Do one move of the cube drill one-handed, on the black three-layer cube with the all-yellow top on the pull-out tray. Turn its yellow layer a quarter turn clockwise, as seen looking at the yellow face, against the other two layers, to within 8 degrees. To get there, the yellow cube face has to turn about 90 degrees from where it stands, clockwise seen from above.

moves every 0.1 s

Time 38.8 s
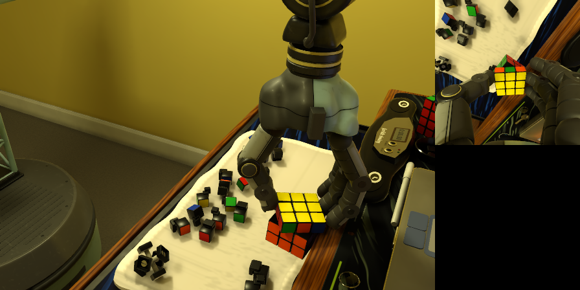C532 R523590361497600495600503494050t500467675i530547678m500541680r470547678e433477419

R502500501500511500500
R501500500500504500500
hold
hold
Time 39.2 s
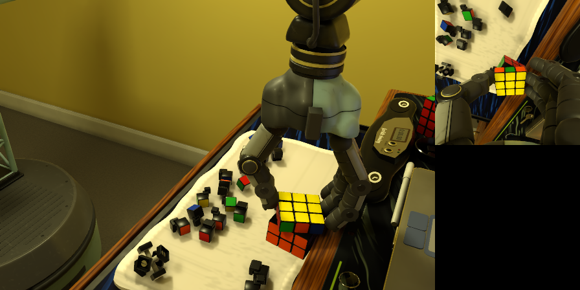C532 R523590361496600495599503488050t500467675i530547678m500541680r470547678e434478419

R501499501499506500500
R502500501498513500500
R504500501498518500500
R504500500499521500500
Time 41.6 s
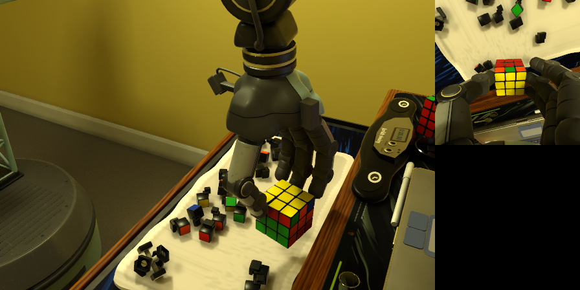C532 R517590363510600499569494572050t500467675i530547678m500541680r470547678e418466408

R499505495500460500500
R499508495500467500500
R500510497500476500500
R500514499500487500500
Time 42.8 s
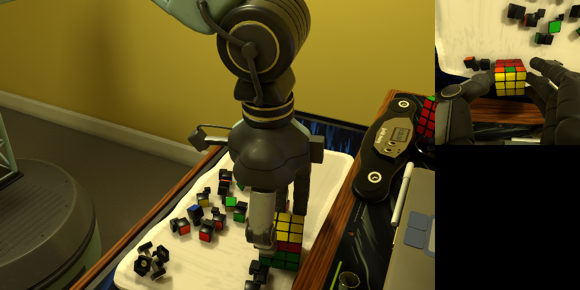C532 R516604362509600503531494595050t500467675i530547678m500541680r470547678e417480400

hold
Rt500486500i500514500m500510500r500513500
Rt500479501i500516500m500516501r500516500
Rt500477500i500516499m500516500r500516499
Rt500481499i500516498m500513499r500516498
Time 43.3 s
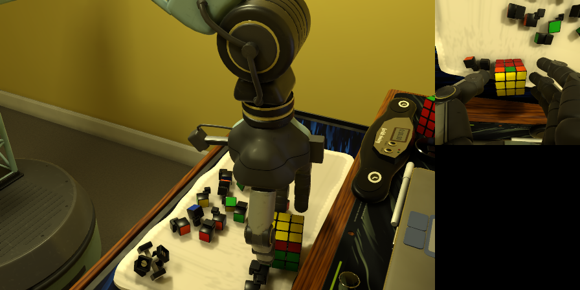C532 R516604362509600503531494595079t500451676i530561678m500554681r470561678e417480400

Rt500494500i500516498m500505498r500516498
Rt500502500i500516497m500500498r500516497
Ri500516496r500516496
Rt500504500i500516495r500516495
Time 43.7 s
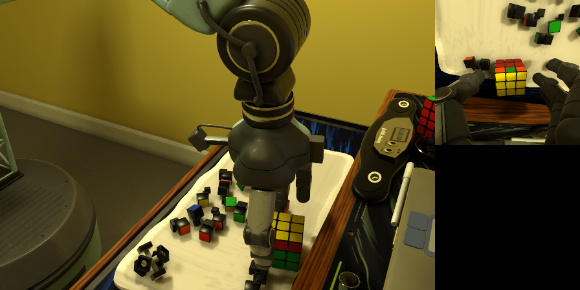C532 R516604362509600503531494595086t500447676i530580675m500557679r470580675e417480400

Ri500514495m500499499r500515495
Ri500511497r500512496
Rt500501500i500508498r500509497
Rt500501500i500506499r500507498
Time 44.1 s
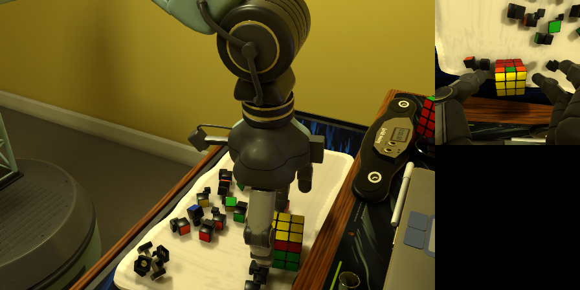C532 R516604362509600503531494595083t500449675i530596670m500556678r470597670e417480400

Rt500502500i500506498r500506498
R500496500t500502500i500506498r500505498
R500489500501502501500i500506498r500505498
R501481503501505501500t500499500i500505499r500505499
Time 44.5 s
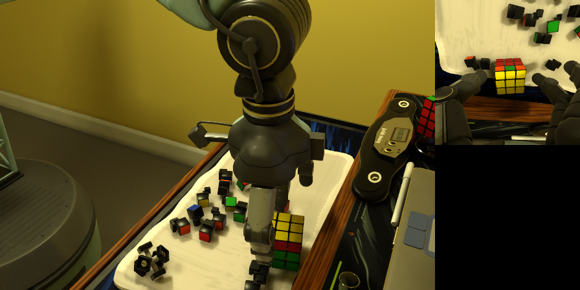C532 R516602362509600504532494594082t500450676i530603668m500556678r470603668e417479401

R503477509501508501500t500499500i500505498r500504499
R505478518502509501500i500505498r500504498
R508484525502510502500i500505498r500505498
R509493531502510502500i500505498r500505498
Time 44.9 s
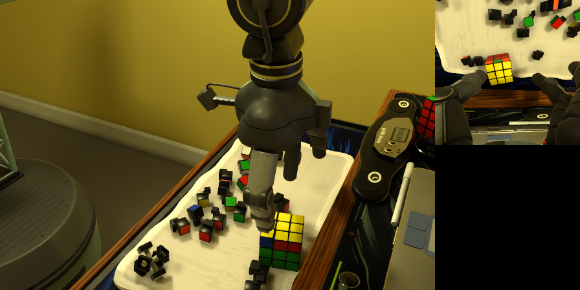C532 R518593368508600505544492589083t500450676i530609666m500556678r470609666e418472405

R511499537502510502500i500505498r500504498
R510503537502510502500i500505497r500505497
R508507533502509502500i500505497r500505497
R506508524501508501500i500505497
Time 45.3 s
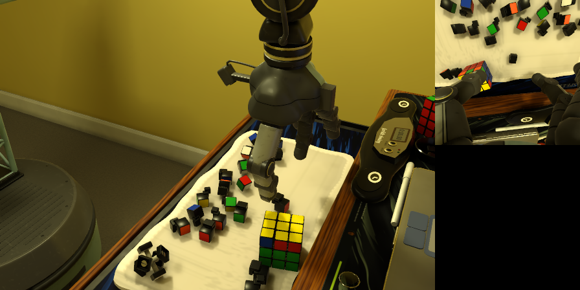C532 R523594384506600506557491581083t500450676i530615663m500556678r470615663e423469412

R503506514501506501500r500504498
R501503506i500504497r500504498
R500501501500501500500i500504497r500504498
Ri500504497r500505496
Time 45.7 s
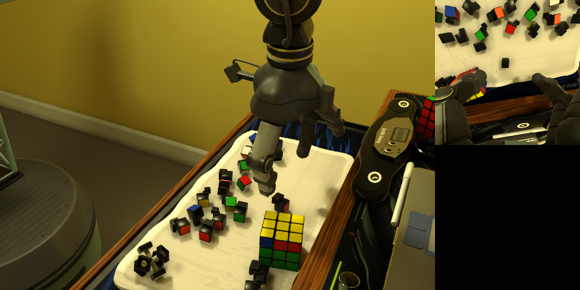C532 R524596387505600507562491578083t500450676i530621660m500556678r470621660e425469414

R500500500i500503498r500505496
Ri500503498
Rt500519500i500503498m500486500r500502498
hold
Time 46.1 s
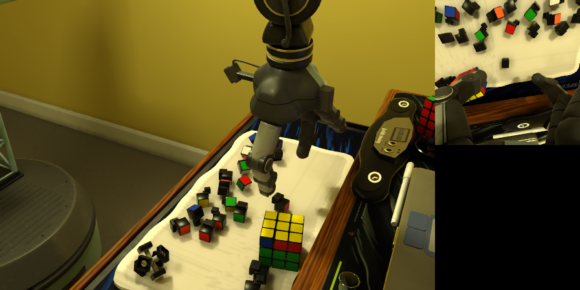C532 R524596387506600506562491578077t500452676i530626656m500554678r470626656e425469414

Rt500517500m500487500r500501499
Rm500489500r500504496
Rm500489501
Ri500500499m500489500r500503497
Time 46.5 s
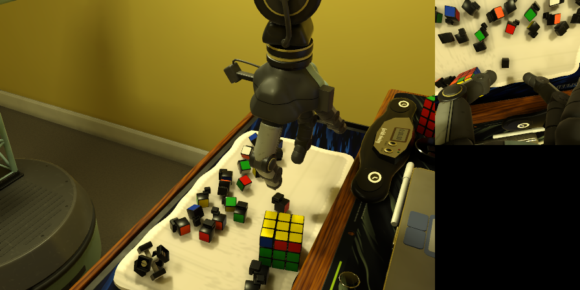C532 R524596387506600506562491578047t500468676i530626656m500539678r470625657e425469414

Rm500489500
Ri500502498
Ri500505495
Ri500505495
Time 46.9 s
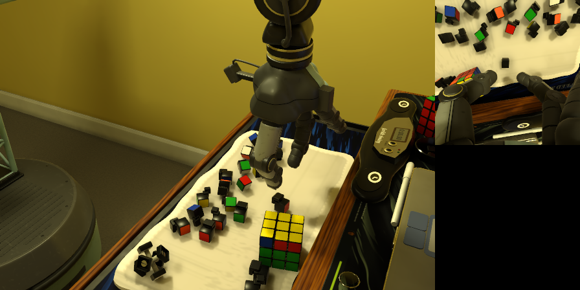C532 R524596387506600506562491578034t500469676i530624657m500527678r470625656e425469414

hold
hold
R500509501i500504496
R499518502
R499525502e503515494
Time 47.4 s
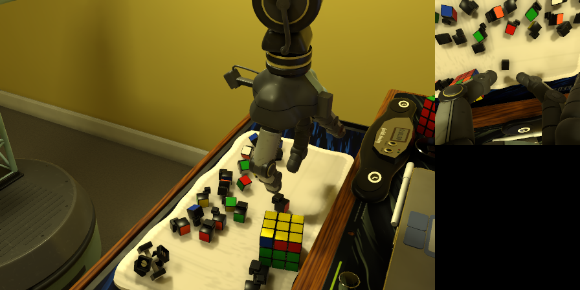C532 R524600388506600507562491578034t500469676i530625657m500526678r470625656e425471414

R499525501e503516494
R500523500500501500500
R500520502
R500514501
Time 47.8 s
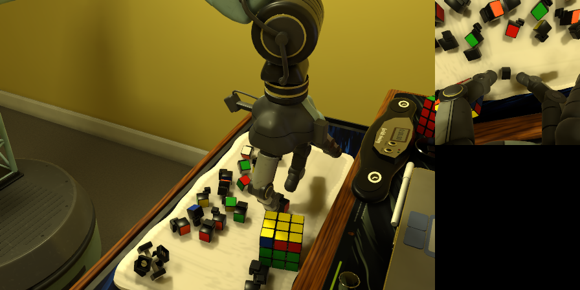C532 R524610388505600507563492577034t500469676i530625656m500526678r470625656e427477412

R499509500
hold
R500502500
hold
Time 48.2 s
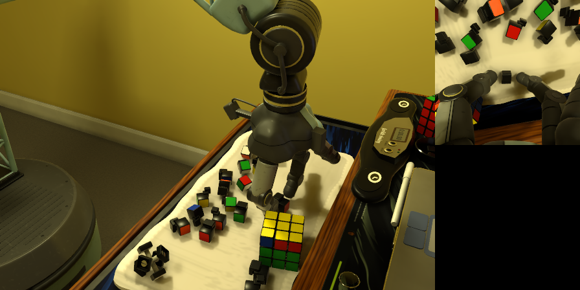C532 R523612388505600507563492577034t500469676i530625656m500526678r470625656e428479412

hold
hold
hold
hold
